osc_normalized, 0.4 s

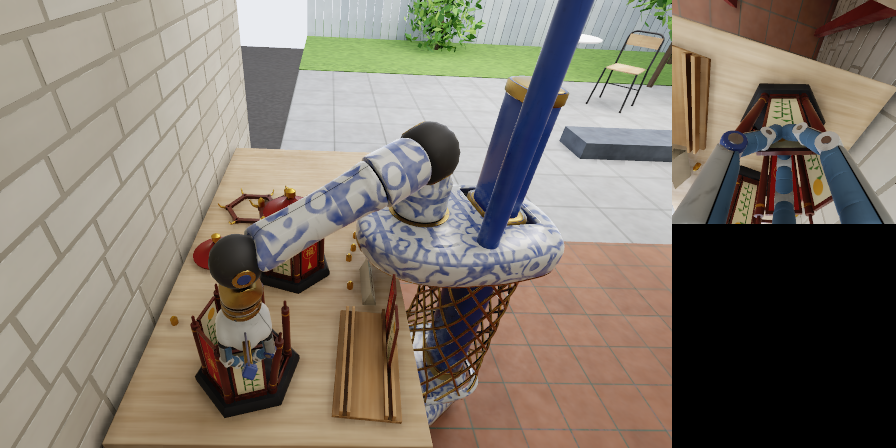R 502 358 161, 4 -9 -99, 92 -39 7, 2, tips 0 -9 145, 6 1 145, -11 6 147. Base. Camera 439 778 765, -16 -79 -60, -98 17 4

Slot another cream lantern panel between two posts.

[0.000, 0.000, 0.000, 0.000, 0.000, 0.000, 0.61, 0.000, -0.119, 0.028, 0.142, 0.085, 0.045, -0.131, 0.076, 0.044, 0.000, 0.000, 0.000]
